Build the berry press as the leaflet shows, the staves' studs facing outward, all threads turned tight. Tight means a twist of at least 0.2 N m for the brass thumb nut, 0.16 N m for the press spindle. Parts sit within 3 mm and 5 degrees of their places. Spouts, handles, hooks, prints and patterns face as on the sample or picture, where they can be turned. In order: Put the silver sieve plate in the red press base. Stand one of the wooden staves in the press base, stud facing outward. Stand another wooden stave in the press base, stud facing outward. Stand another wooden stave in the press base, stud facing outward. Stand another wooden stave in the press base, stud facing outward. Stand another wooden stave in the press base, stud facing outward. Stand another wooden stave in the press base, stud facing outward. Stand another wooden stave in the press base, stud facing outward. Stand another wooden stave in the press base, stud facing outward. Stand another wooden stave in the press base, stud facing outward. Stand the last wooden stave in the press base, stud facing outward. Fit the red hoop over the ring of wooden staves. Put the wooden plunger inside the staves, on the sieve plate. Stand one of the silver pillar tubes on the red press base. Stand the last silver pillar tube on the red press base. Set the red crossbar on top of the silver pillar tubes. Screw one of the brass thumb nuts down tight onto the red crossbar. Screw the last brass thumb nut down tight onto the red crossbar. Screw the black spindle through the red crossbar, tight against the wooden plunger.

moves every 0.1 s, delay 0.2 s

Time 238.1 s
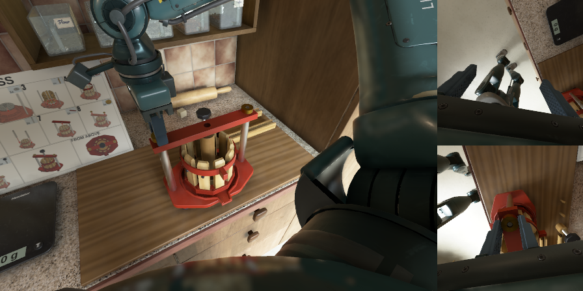C545 R470572328502600501457500590028e542495334 L406546239500600500522500598110e381520174 E462545

hold
R498499499500500501512
hold
hold
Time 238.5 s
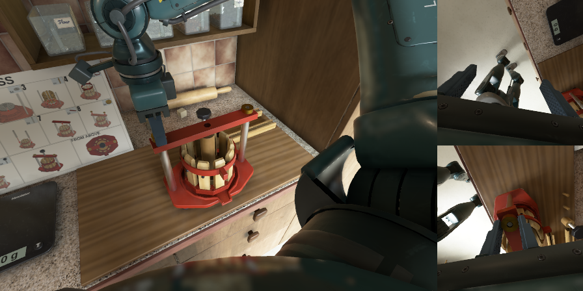C545 R470572327501600501461499592032e542495334 L406546239500600500522500598110e381520174 E462545

hold
R501501501500499500500
R501501500500498500500
R500501500500495500500
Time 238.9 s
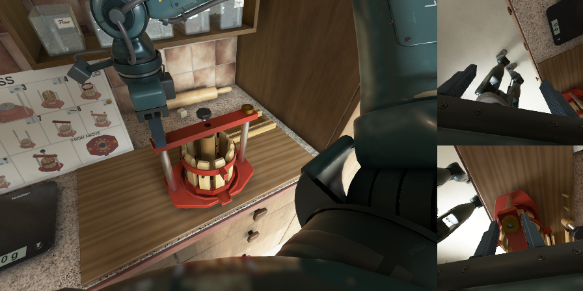C545 R470572328501600501461499592040e542495334 L406546239500600500522500598110e381520174 E462545

R500500500500484500500
R500500500500470500500e501505503
R500500500500457500500
R500500500501449500500
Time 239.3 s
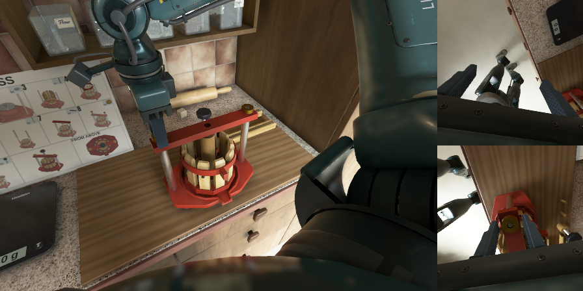C545 R470572327501600501441500580040e543496335 L406546239500600500522500598110e381520174 E462545

R500500501501445500500
R500500501501444499500
R500500500500444499500e500510506
R500500500500444500500
